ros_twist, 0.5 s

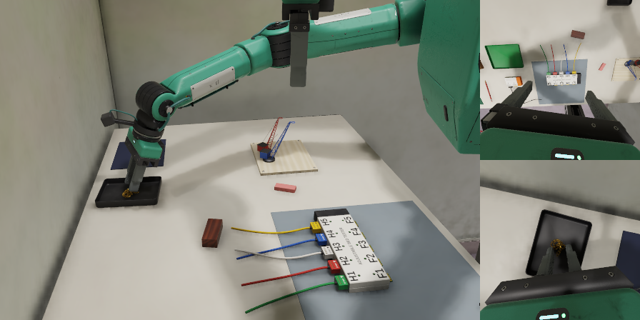R 805 36 31, 35 14 -93, 56 -82 9, 25. L 431 257 367, 0 0 -100, 0 -100 0, 110. Base. Camera 442 888 528, 11 -89 -45, -99 -11 -2

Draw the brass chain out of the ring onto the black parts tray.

right_twist: {linear: {x: -0.031, y: -0.012, z: 0.116}, angular: {x: 0.00, y: 0.00, z: 0.00}}
right_gripper: {position: 0.105}
left_twist: {linear: {x: 0.000, y: 0.000, z: 0.000}, angular: {x: 0.00, y: 0.00, z: 0.00}}
left_gripper: {position: 0.110}
cmd_vel: {linear: {x: 0.000, y: 0.000}, angular: {z: 0.000}}
